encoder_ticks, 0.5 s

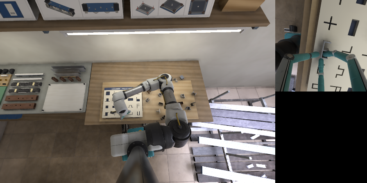R joints 66 12 -98 116 -118 89 -48, 244 79 894, 1 1 -100, 90 -44 1, 12, tips 0 -12 199, 11 6 199, -11 6 200. Torso joints 475. Base. Camera 33 -12 1975, 36 -5 -93, -14 -99 0
2801,2189,936,3371,709,3062,1499,12,0,-12,199,11,6,199,-11,6,200,475,0,0,2048

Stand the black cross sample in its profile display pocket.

2807,2191,943,3379,718,3069,1503,12,0,-12,199,10,6,199,-10,6,200,475,0,0,2048
